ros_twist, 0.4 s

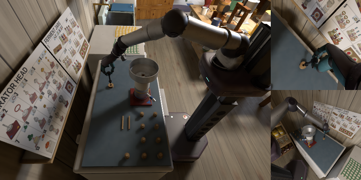R 710 -105 152, 2 1 -100, 96 29 2, 16, tips 15 29 124, 24 59 126, 6 60 125, -9 40 60, -21 39 54. Base. Camera 562 585 801, -4 -64 -77, -100 1 4

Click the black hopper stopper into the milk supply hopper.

twist: {linear: {x: -0.019, y: 0.009, z: 0.228}, angular: {x: 0.00, y: 0.00, z: 0.00}}
gripper: {position: 0.001}
thumb: {thumb_x: 0.000, thumb_y: 0.005, thumb_z: -0.002}
index: {index_x: 0.000, index_y: -0.003, index_z: -0.002}
middle: {middle_x: 0.001, middle_y: -0.004, middle_z: -0.002}
ring: {ring_x: 0.000, ring_y: 0.002, ring_z: -0.004}
little: {little_x: -0.001, little_y: 0.003, little_z: -0.003}
cmd_vel: {linear: {x: 0.000, y: 0.000}, angular: {z: 0.000}}
